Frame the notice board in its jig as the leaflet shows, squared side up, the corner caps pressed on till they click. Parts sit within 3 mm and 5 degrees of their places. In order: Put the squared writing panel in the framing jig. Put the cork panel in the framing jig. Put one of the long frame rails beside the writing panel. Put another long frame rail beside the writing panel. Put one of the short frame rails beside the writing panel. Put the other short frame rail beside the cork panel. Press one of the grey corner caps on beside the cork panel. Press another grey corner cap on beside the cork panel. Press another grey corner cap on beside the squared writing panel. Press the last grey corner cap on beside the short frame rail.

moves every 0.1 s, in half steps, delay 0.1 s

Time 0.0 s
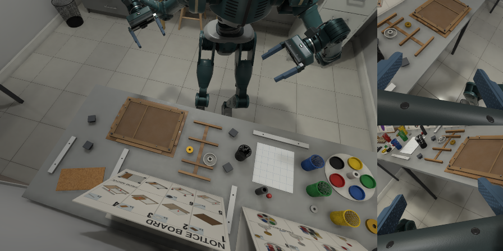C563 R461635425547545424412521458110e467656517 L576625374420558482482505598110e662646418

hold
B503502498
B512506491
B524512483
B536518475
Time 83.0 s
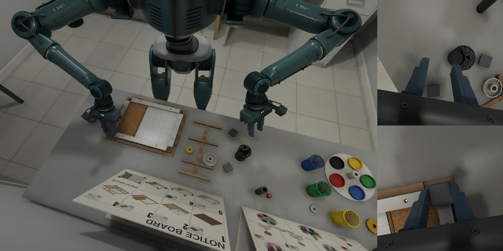C563 R413684335489591460404501528033e364601397 L566657322524591465418500443034e615587378

R500520500
R500522500
hold
hold
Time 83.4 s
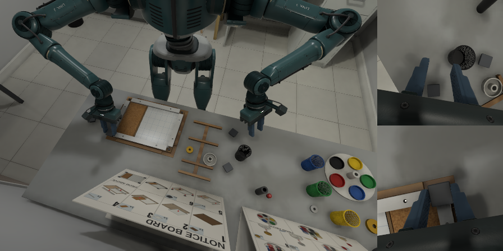C563 R413684335488591459404500528033e364602397 L566657323524591465418500443034e615587378

R500512500
R500502500
R500496500
R500492498
R500490498
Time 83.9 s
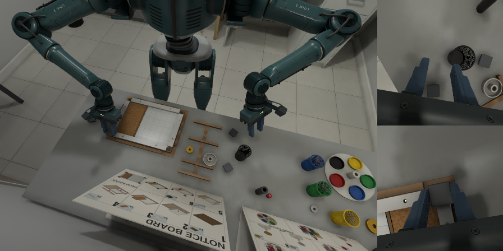C563 R412684335489591460404500528033e364602397 L566657322524591465418500443034e615587378

hold
R502496500
hold
hold
R500502500
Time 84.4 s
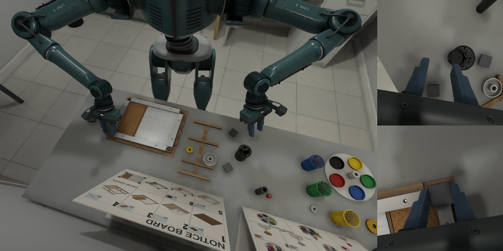C563 R412683334488591460404499528033e364601397 L566657322524591465418500443034e615587379

R500506500500500498513
R500506500
hold
hold
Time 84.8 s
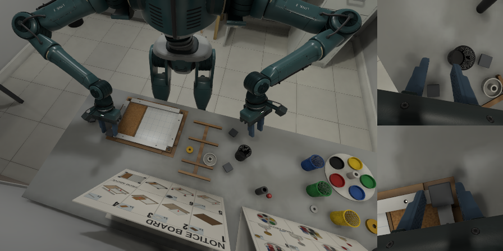C563 R412684334489591460404500528046e364602397 L566657322524591465418500443034e615587379

hold
hold
R496480503500496500514e495482505
R489462508502492500500
R469466520502480500500
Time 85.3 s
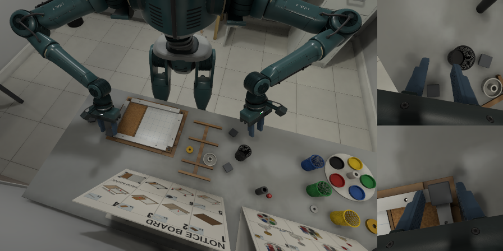C563 R412681335490591460403500526053e363600397 L566657322524591465418500443034e615587378

R450482536504470499500
R437492544504466499500
R433498545504464499500
R431500545504462501500
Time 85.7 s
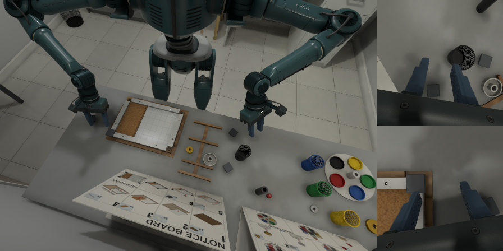C563 R400678343499592461400500504060e358593412 L566657322524591465418500443034e615587378

R435500544502464502500
R448502536502470500500
R460506528502478502500
R478504514502488502500
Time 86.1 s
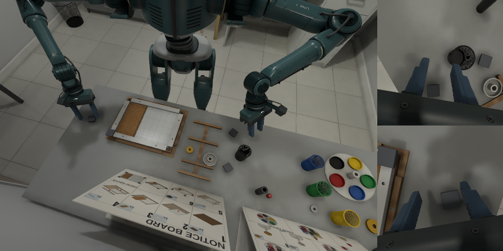C563 R388678351508593463402500480060e356589429 L566657322524591465418500443034e615587378

hold
hold
hold
R497522507500506500486
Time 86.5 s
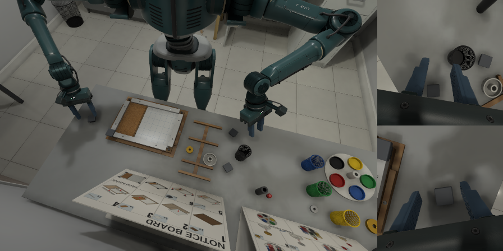C563 R386678352509593464403500476060e356588431 L566657322524591465418500443034e615587378

R492542514500510500500
R494546513500508500500
R497540507500506500500
R500524502
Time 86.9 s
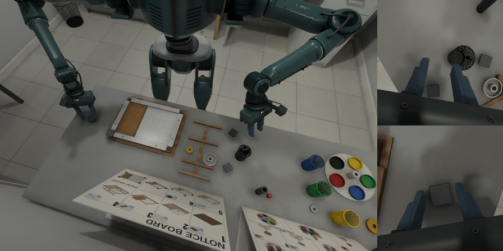C563 R385686354507593464402500482046e356589429 L566657322524591465418500443034e615587378

R498508500500500500500
hold
R500500500500500500460
R502500500500500500460
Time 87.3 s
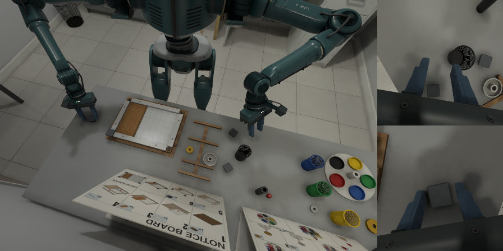C563 R385688354507593464402500482046e356590427 L566657322524591465418500443034e615587378

R502500500500500500460
R500500500500500500465
hold
hold
hold
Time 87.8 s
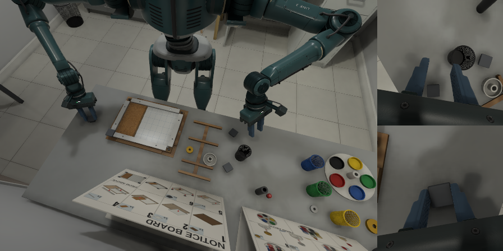C563 R385688354507593464402500482033e356590427 L566657322524591465418500443034e615587378

hold
R500480502500496500500
R503458504500488500500
R512448508500478500500
R525452516500468500500
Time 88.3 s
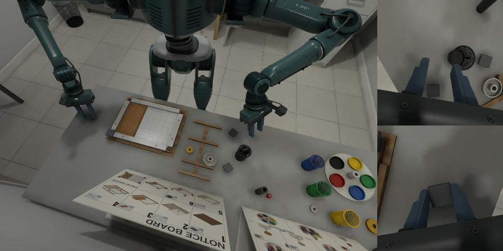C563 R385682355509593464403500476033e356589430 L566657322524591465418500443034e615587378

R537460526500464500500
R545472533500464500500
R549480536500462500500
R550488538502462500500e503498518
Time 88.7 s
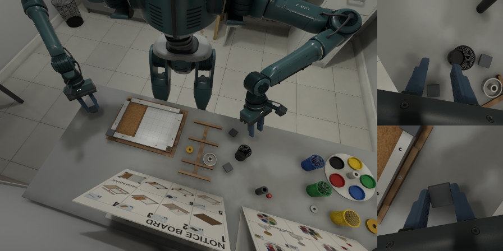C563 R394675361517593468413499451033e356586437 L566657322524591465418500443034e615587378

R552494539502462500500e502502514 Le500494498
R552498539500464498500e501500508
R552500539500464498500e500498502
R554500539502462500500e499500496
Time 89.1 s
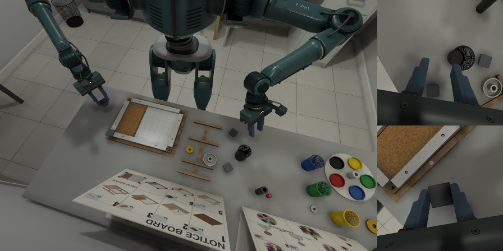C563 R403673369525593473428500431033e357586440 L566657322524591465418500443034e615586378

R554500539502462500500e499502492
R552504539500462500500e498504488
R552510539500462500500e497506482
R547514536500464500500e498510476
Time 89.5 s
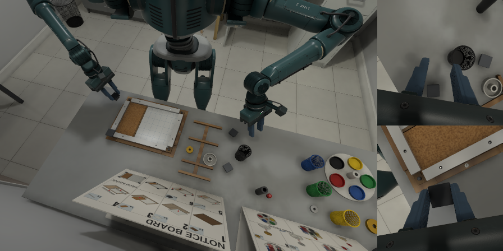C563 R416674379532593483454500411033e356586439 L566657322524591465418500443034e615586378

R535518526502470500500
R524520518502478500500
R512514508500488498500
hold
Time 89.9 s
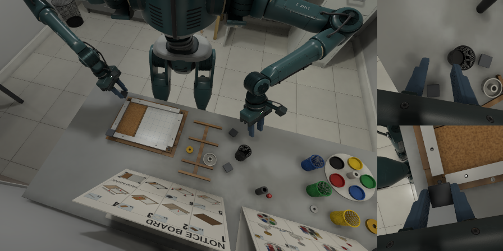C563 R423678384535593490473500404033e356588433 L566657322524591465418500443034e615586378

hold
hold
R508506499
R516510497
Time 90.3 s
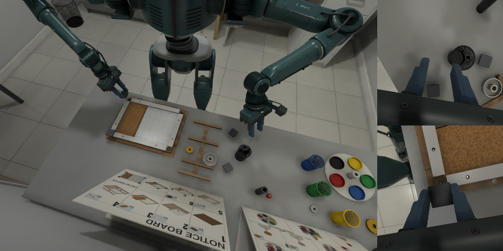C563 R423678384536593490473500404033e356588433 L566657322524591465418500443034e615586378

R518512497
R517512495
R509510496
R502508500
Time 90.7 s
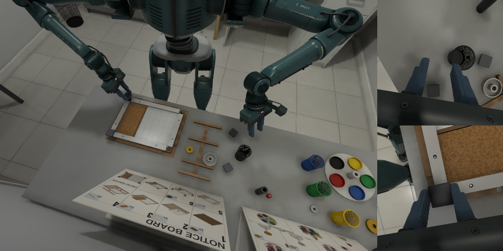C563 R427680383536593490473500404033e356591428 L566657322524591465418500443034e615586378

R500508500
R500506500
R502504498
R502504498
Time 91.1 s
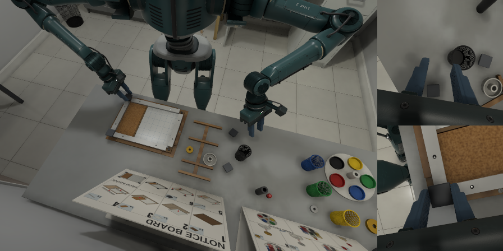C563 R427682383536593490473500404033e356592427 L566657322524591465418500443034e615586378

R502506498
R502506498
R500504500
R498504502
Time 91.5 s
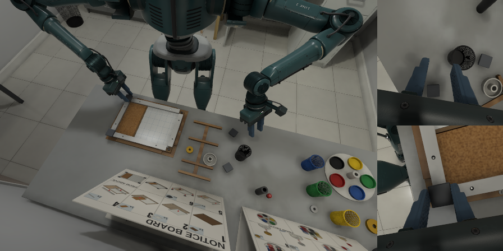C563 R427683382536593490473500404033e356592425 L566657322524591465418500443034e615586378

hold
R500502500
hold
hold
R500504500
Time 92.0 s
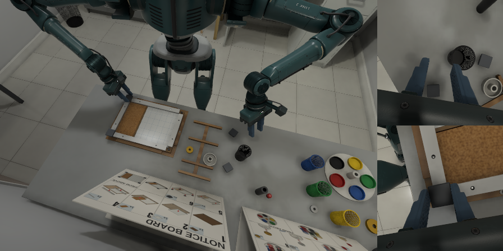C563 R427684383536593490473500404033e356593425 L566657322524591465418500443034e615586378

R500508500
R500510500
R500516500
R500518500
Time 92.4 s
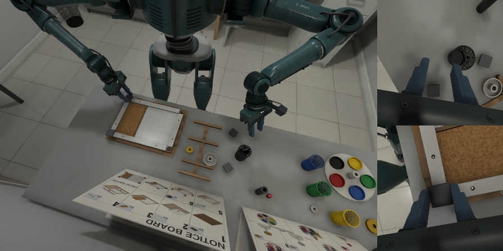C563 R427684383536593490473500404033e356593425 L566657322524591465418500443034e615586378

R498522500
hold
hold
R498512500
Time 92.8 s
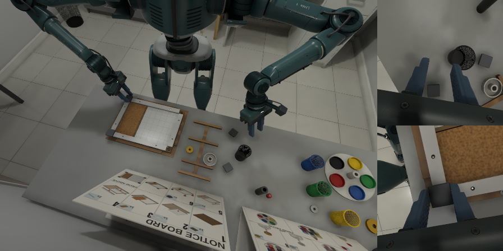C563 R427684383536593490473500404033e356593425 L566657322524591465418500443034e615586378

R500502500
R500496500
R500492500
R500490500
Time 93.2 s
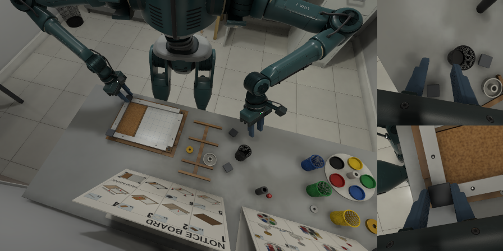C563 R427684383536593490473500404033e356593425 L566657322524591465418500443034e615586378

hold
hold
R498498500500500500500
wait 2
R500504500
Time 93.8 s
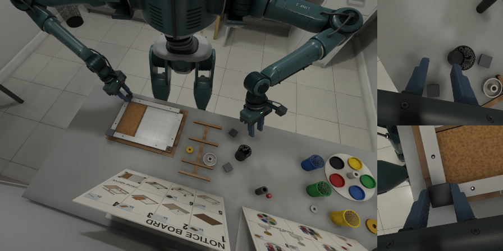C563 R427683383535593490473500404033e356593425 L566657322524591465418500443034e615586378

R500508500500500500513
hold
hold
hold
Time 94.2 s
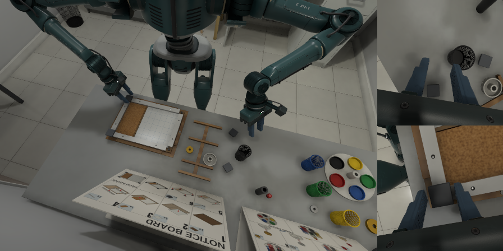C563 R427684383536593490473500404046e356593425 L566657322524591465418500443034e615586378

hold
hold
R498480498500502500500 L485508484500502500526
R495458493500506500500 L467518465500506500500
R482454471500518500500 L450524448500508500500
